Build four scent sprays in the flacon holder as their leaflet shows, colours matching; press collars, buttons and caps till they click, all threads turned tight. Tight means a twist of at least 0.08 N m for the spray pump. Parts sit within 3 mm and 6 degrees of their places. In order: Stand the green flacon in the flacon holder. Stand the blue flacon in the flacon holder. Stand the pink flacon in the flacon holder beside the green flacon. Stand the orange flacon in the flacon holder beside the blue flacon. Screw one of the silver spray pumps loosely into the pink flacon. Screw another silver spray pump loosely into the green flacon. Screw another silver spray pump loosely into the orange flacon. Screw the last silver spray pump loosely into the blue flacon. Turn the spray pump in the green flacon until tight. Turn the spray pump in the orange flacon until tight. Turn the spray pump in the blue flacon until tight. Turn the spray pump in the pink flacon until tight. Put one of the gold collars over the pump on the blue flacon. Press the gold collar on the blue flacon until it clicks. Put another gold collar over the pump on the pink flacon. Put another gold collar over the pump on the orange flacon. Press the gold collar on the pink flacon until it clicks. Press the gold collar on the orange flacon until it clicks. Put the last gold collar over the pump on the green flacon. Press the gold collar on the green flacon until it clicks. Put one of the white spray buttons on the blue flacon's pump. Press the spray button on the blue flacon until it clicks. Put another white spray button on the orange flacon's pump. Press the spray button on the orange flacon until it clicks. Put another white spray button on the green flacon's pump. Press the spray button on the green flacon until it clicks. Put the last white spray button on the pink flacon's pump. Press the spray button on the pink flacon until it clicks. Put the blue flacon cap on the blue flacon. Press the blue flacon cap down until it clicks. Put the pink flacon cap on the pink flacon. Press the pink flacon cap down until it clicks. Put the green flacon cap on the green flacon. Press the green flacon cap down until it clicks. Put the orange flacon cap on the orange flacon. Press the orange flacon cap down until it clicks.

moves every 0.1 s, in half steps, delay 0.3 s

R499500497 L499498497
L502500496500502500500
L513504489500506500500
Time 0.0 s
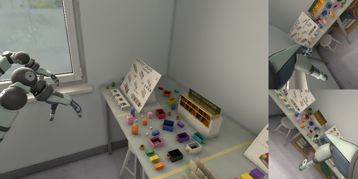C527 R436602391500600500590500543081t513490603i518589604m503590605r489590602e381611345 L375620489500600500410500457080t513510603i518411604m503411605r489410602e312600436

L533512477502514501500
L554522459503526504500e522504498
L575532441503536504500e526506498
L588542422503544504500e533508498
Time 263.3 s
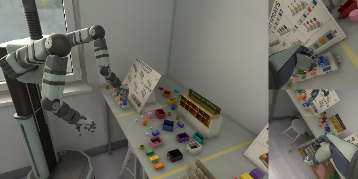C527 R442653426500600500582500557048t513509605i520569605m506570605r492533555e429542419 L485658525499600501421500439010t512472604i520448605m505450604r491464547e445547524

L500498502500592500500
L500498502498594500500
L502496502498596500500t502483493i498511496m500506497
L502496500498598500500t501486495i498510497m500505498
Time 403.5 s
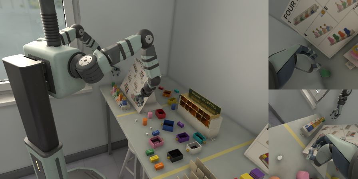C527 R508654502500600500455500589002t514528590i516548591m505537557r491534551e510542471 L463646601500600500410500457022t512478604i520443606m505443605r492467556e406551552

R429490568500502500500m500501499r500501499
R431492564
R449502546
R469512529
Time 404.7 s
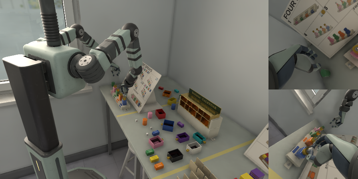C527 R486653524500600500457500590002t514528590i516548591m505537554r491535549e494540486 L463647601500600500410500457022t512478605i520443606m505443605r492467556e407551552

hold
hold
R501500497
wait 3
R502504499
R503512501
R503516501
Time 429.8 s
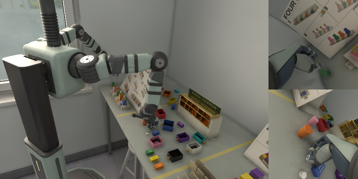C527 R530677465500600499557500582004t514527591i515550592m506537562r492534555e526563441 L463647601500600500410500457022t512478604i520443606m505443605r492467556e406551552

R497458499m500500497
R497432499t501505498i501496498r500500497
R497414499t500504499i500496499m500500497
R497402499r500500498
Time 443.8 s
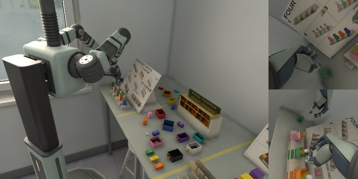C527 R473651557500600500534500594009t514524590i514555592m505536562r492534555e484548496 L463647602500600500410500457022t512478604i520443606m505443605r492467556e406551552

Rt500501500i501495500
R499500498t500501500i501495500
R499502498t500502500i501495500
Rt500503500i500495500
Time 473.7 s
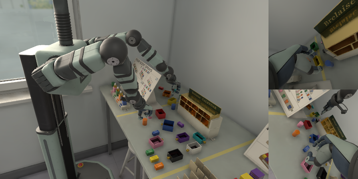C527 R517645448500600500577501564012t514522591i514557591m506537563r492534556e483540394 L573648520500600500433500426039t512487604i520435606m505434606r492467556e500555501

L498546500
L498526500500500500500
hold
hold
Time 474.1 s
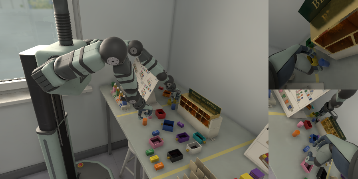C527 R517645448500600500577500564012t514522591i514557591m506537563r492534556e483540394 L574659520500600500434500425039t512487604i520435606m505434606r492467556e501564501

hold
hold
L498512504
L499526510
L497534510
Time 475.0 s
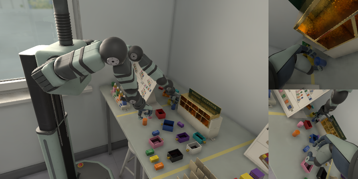C527 R517645448500600500577501564012t514522591i514557591m506537563r492534556e483540394 L574668521500600500434500425039t512487604i520435606m505434606r492467556e502573502

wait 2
Lt500497500i500502500m500502500
L498500500t500494500i500506500m500506500
hold
Lt500495500i500506500m500506500
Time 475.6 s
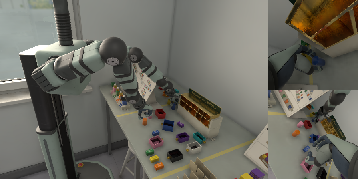C527 R517645448500600500577501564012t514522591i514557591m506537563r492534556e483540394 L574668521500600500434500425039t512486604i520435606m505434606r492467556e502574502

Lt500499500i500502500m500501500
Lt501494499i500504499m500503499r500500499
Lt501487497i499506498m500506498r500500498
L496494502t501486496i499507498m500507497r500500497
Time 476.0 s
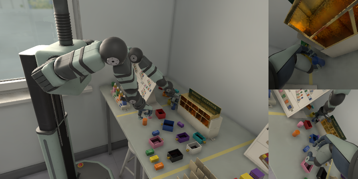C527 R517645448500600500577501564012t514522591i514557591m506537563r492534556e483540394 L574669521500600500434500425027t512481605i520442606m505441606r492467556e502575502

L496478502
L496460500t501486497i499507499m500508498r500500498
L498444500i499508498r500500498
L496438498t501486496r500500498
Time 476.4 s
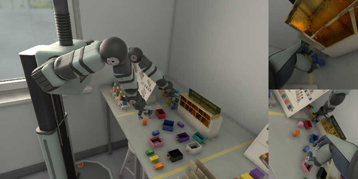C527 R517645448500600500577501564012t514522591i514557591m506537563r492534556e483540394 L574667522500600500434500425023t513478604i520443605m505442605r492467553e502573502

L494444496498498500500t501485496r500500498
L489458491496496500500t501486496i499506498m499507497r500500498
L481472477492492500500t501487497r500499498
L470484460486486503500r500499498
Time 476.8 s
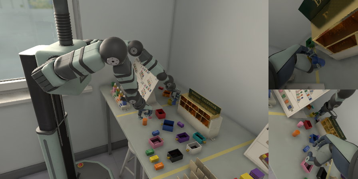C527 R517645448500600500577500564012t514522591i514557591m506537563r492534556e483540394 L573656521500600499434500425023t512479604i520444605m506442605r492467551e501562502

L455486442480480505500t501485496i499507499
L442484431476476505500t501484495r500499499
L432480426476474505500r500499499
L426478428478474507500i500508498
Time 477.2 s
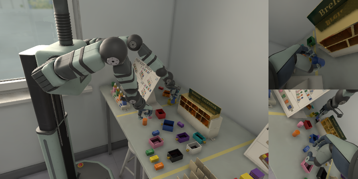C527 R517645448500600500577501564012t514522591i514557591m506537563r492534556e483540394 L568652513499599490442491419023t512479604i519443605m505443605r492466548e500554502

L422478434480474509500t501486497r500499499
L417478440483472511500
L408480457489468511500t501487497i499507498m500507498e482460499
L401480475493462512500t501489497i499505499m500506499e482462503
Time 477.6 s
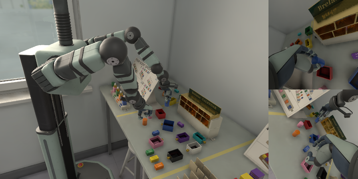C527 R517645448500600500577500564012t514522591i514557591m506537563r492534556e483540394 L553647497498596474459475412022t512478604i520443605m505442605r492464547e496544501

L396484504499458512500t501491498i499504499m500504499
L397488526505454512500t501494498i499503499m500503499
L404494547509454512500t501495499i499502499r500500501
L411496559513454511500t500496499m500503499
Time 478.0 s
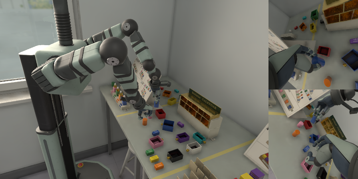C527 R517645448500600500577500564012t514522591i514557591m506537563r492534556e483540394 L533644491499595467485468407023t512479604i520443605m505442605r492464547e492535503

L415496567517454509500t501491498i500504499m500504499r500501502
L420494568517456509500t501485496i499507498m500507497
L417492567518458507500t501483495i499508498m500508497r499500500
L415490565520458507500i499509498r500499499
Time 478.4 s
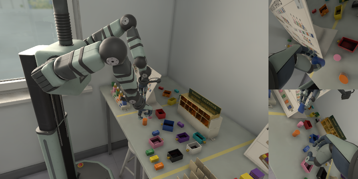C527 R517645448500600500577501564012t514522591i514557591m506537563r492534556e483540394 L514643502501597476520476405024t512479604i520443605m505442605r492464548e491531510

L419486560520462507500
L425484554518466505500i499508498r500500499
L434486544516472505500r500500499
L450492533514478503500
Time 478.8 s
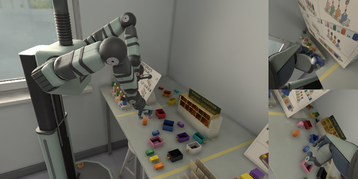C527 R517645448500600500577501564012t514522591i514557591m506537563r492534556e483540394 L497641516502599489548490413022t512478604i520444605m505442605r491464548e490529517

L469504520508486502500
L482516509504494502500
L492514502502498502500
hold
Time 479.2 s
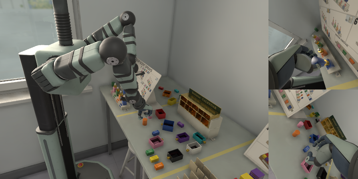C527 R517645448500600500577500564012t514522591i514557591m506537563r492534556e483540394 L487640524501600499562499422022t512478604i520444605m505442605r491464547e490529520

hold
hold
hold
hold
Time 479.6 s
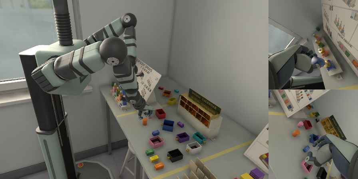C527 R517645448500600500577501564012t514522591i514557591m506537563r492534556e483540394 L486641524500600500563500422022t512478604i520444605m505442605r491464547e491531520

hold
hold
hold
L498500500
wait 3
L498510500
L498522500
L500528500
L500528500
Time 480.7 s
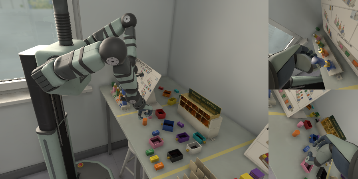C527 R517645448500600500577501564012t514522591i514557591m506537563r492534556e483540394 L486642524500600500563500422022t512478604i520444605m505442605r491464547e491531520

L498526500
L496526500
L496526500
L498524498
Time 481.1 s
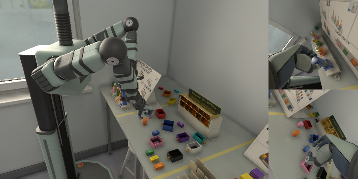C527 R517645448500600500577501564012t514522591i514557591m506537563r492534556e483540394 L486648524500600500563501422022t512478604i520444605m505442605r491464547e495537518

L498514498
hold
L498502500
hold
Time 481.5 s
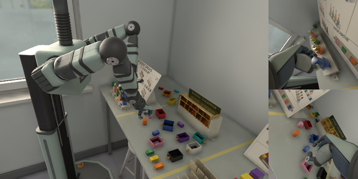C527 R517645448500600500577501564012t514522591i514557591m506537563r492534556e483540394 L486653524500600501563501422022t512478604i520444605m505442605r491464547e497541517

hold
Lt502487497i499506499m500506499
L498500500t501496499i500502499m500502499
Lt500501500i500499500m500499500
L498498500
L498486500i500499500m500499500
L498474500t500501500i500499500m500499500
L496472496t500503500i500497500m500497500
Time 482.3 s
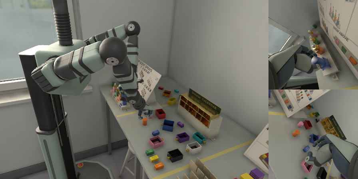C527 R517645448500600500577501564012t514522591i514557591m506537563r492534556e483540394 L486653524500600500563501422025t512480604i520443605m505441605r491464547e497541518

L494478494t500504500
L494486496t500502500i500497500r500501501
Lr500501504
Lr500502505
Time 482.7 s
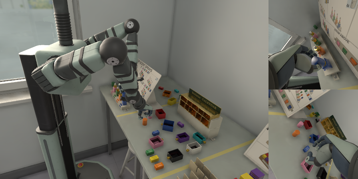C527 R517645448500600500577501564012t514522591i514557591m506537563r492534556e483540394 L486649524500600500563500422029t512482604i520440605m505439605r491464547e495537518

Lt501501500i500499500r500502505
Lt501498500i500502500m500501500r500501505
L498500500t501495500i500505500m500505500
L498502500t500491500i500508500m500508500
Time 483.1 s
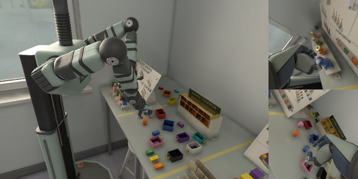C527 R517645448500600500577501564012t514522591i514557591m506537563r492534556e483540394 L486647524500600500563500422032t512483604i520438605m505438605r491465550e495536518

Lt500490500i500510500m500510500
L498502500t500499500i500501500m500501500
Lt500494499i499504499m500503499r500500499
Lt500500501i500503500m500503500r500500501
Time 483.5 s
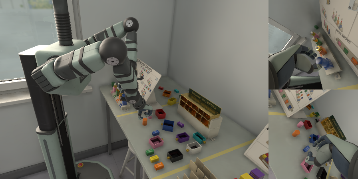C527 R517645448500600500577501564012t514522591i514557591m506537563r492534556e483540394 L486648524500600500563500422020t513477604i520444605m505444605r491466555e495536518

L498500500t500498500i500504500m500504500r500500501
Li500499500m500499500
L498502500t501492498i499503499m500503499r500500499
Lt500499500i500501500m500501500r500500499
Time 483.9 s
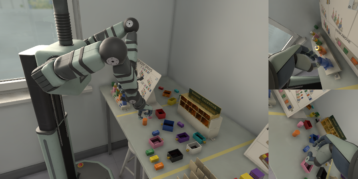C527 R517645448500600500577501564012t514522591i514557591m506537563r492534556e483540394 L486648524500600500563500422012t513473604i520449605m505448605r491466555e495537518

L498508498i500500501m500501500
L498512498t500495498i500502499m500502499r500500499
L498514500t500501500i500501500m500500501r500500501
L498518500t500497500i500501500m500501500
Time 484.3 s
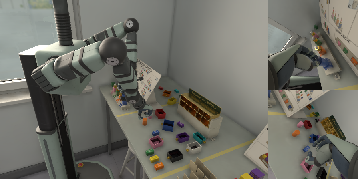C527 R517645448500600500577501564012t514522591i514557591m506537563r492534556e483540394 L486649524500600500563500422007t513470604i520451605m505450605r491466555e495538518

L498520500t500494499i500503500m500501500r500500499
L498524498r500500498
L498526500r500500497
L498528500
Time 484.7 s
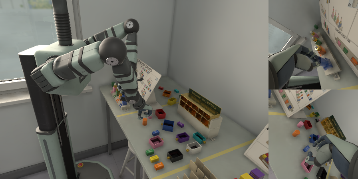C527 R517645448500600500577500564012t514522591i514557591m506537563r492534556e483540394 L486649524500600501563501422007t513472604i520452605m505452604r491466556e496538517

hold
hold
L500512500r500499499
L500500500t500497499i499500500m500498500r500499500
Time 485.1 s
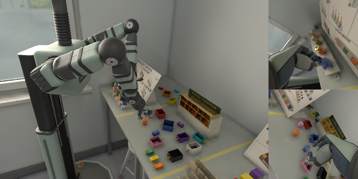C527 R517645447500600500577500564012t514522591i514557591m506537563r492534556e483540394 L486650524501600502563501422007t513471604i520452605m505452604r491466553e496539517

L498494500t500503500i500495500m500494501r500500502
L496490500t500508500i500492500m500492501r500501503
L496486498t500508501r500501503
L496484498
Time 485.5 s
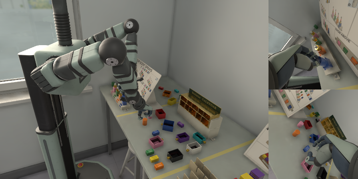C527 R517646448500600500577501564012t514522591i514557591m506537563r492534556e483540394 L486650524500600501563501422005t513470604i520452605m505452604r491466552e495538518

hold
hold
hold
L498480500t500501500i500499500m500499500
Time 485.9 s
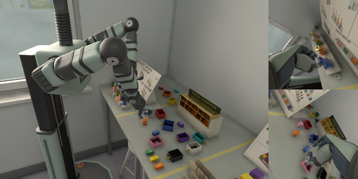C527 R517645448500600500577500564012t514522591i514557591m506537563r492534556e483540394 L486647523500600500563500422021t513477605i520444605m505444605r491467555e494535518

L498462500t500505500i500495500m500495500
L498452500t500508500i500492500m500492500
L502458498496506500500t500508500i500492500m500492500
L515480489488522499500
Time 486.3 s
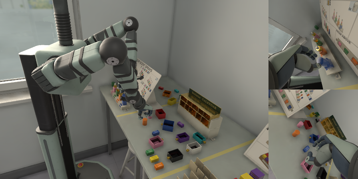C527 R517645448499600500577501564012t514522591i514557591m506537563r492534556e483540394 L486644524500600500563500422022t513478605i520443605m505443605r491467556e492532519

L531504480482540499500i500498500
L545514472478556499500
L552516465476566497500
L552514463476570495500
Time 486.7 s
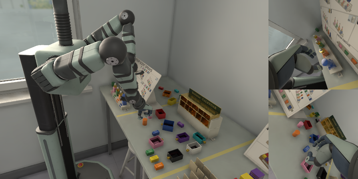C527 R517645448500600500577500564012t514522591i514557591m506537563r492534556e483540394 L488638522500600494554495416039t513486605i520435605m505434605r491467556e489527519

L552510463480570495500
L550506463484572493500
L548502463488572493500e502502494
L548500465491572490500
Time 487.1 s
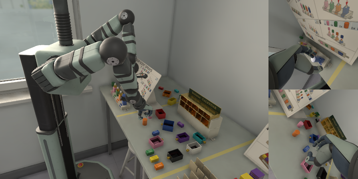C527 R517645448499600500577501564012t514522591i514557591m506537563r492534556e483540394 L499641514495598479510479403040t513487605i520434605m505434605r491467556e488526516

L548498465495572488500
L548494463499574486500
L546490463503572486500
L546488465507570484500
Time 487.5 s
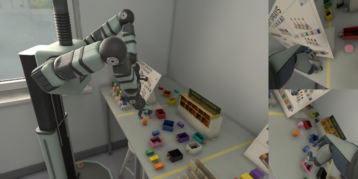C527 R517645448500600500577501564012t514522591i514557591m506537563r492534556e483540394 L510642507489596475459473413040t513487605i520434605m505434605r491467556e488526515

L546486465511570481500
L544484468515568479500
L540484470517562479500
L529494478513548483500
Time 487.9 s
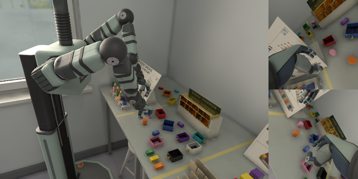C527 R517645448500600500577501564012t514522591i514557591m506537563r492534556e483540394 L520640500489598485419482445040t513487605i520434605m505434605r491467556e487525511

L519508485509532487500
L508532494506516494500
L502556498
L498578500
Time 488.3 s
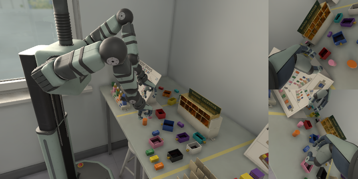C527 R517645448500600500577500564012t514522591i514557591m506537563r492534556e483540394 L529638495498600499402498480040t513487605i520434605m505434605r491467556e487526508

L498588500
L498578500
L498556500
L496528500
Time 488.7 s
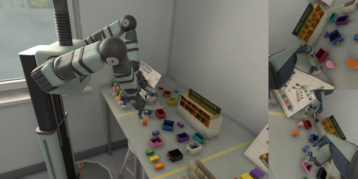C527 R517645448500600500577501564012t514522591i514557591m506537563r492534556e483540394 L530651494500600501401500485040t513487605i520434605m505434605r491467556e495539504

hold
hold
hold
hold
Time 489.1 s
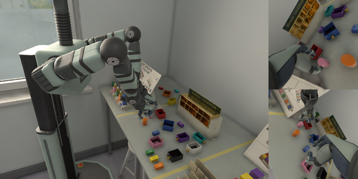C527 R517645448500600500577501564012t514522591i514557591m506537563r492534556e483540394 L530662494500600501401500484040t513487605i520434605m505434605r491467556e497546502

L500514500
L502528500
L500534500
L500528500
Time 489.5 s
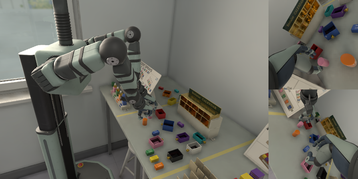C527 R517645448500600500577500564012t514522591i514557591m506537563r492534556e483540394 L530662494500600501401500484040t513487605i520434605m505434605r491467556e498547502

L498516500
hold
hold
hold
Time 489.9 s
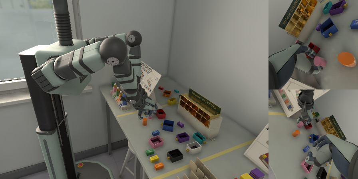C527 R517645448500600500577501564012t514522591i514557591m506537563r492534556e483540394 L530668494500600501401500484040t513487605i520434605m505434605r491467556e499553502

hold
L498500500t500497500i500502500m500502500
L498502500t500494500i500505500m500505500
Lm500505500
Lt500495500i500505500m500505500
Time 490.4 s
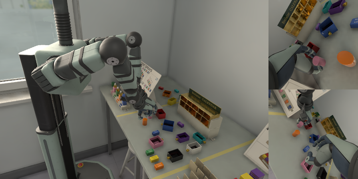C527 R517645448500600500577500564012t514522591i514557591m506537563r492534556e483540394 L530668494500600501401500484040t513487605i520434605m505434605r491467556e499553502

Lt500496500i500504500m500505500
Lt500498499i500501500m500501499
Lt500492498i500503499m500504498r500499499
L498496500t501486497i499506499m500506498r500500497
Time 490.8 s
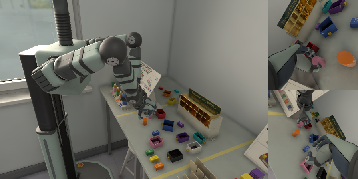C527 R517645448500600500577500564012t514522591i514557591m506537563r492534556e483540394 L530669494500600501401500484027t513480605i520441605m505441605r491467556e499553501

L498480500t501484496i499508498m500508498
L498462500r500500498
L496438500t501485496i499509498m499509498r500500498
L498422502r500500498
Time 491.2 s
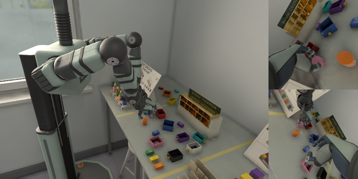C527 R517645448500600500577501564012t514522591i514557591m506537563r492534556e483540394 L530667494500600501401500484023t513477604i520441605m505442605r491466553e499552502

L498414502r500500498
L498418500r500500498
L498432500
L498452500t501486496i499507498m501506497r500499498
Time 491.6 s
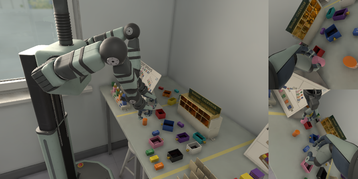C527 R517645448500600500577500564012t514522591i514557591m506537563r492534556e483540394 L530655494500600500401500484022t513478604i520442605m505443605r491466551e496542503

L498476500t501487497i499506499m501506498
Lt501488497m500505498r500499498
L498498500t501487497m500506498
Lr500499499
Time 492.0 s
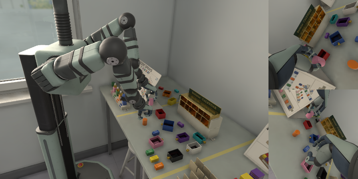C527 R517645448500600500577500564012t514522591i514557591m506537563r492534556e483540394 L530642494500600500401500484022t513478604i520442605m505443605r491466549e490530506

Lt501489497m500505498
L496498504t501490497i499505498r500499499
L497498510498504498500t501491498i499505499m500504499
L497496516498508496500t501489498m500505499e499496516
L495492522496514494500t501485496i499507499m500507498e495490516
